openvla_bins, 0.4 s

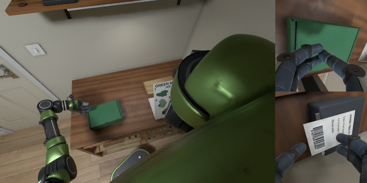R 434 -153 1050, 6 11 99, -19 -97 12, 52, tips 0 -35 145, 12 34 147, -12 34 146. L -333 117 831, 45 29 84, 79 -57 -22, 0, tips 0 4 144, 12 -6 146, -12 -4 146. Base. Head -41 57. Camera 1709, 0 -54 -84

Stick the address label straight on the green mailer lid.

126 126 144 128 129 129 105 128 128 128 128 128 128 128 128 128 128 128 128 128 128 128 0 128 128 128 128 128 128 128 128 128 128 128 128 128 128
